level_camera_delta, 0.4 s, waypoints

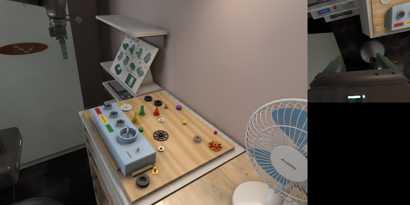R -411 302 918, 0 100 0, 43 0 -90, 110. Base. Camera 1464, 2 52 85, 100 -5 0

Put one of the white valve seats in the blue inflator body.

R501500501 B548392526
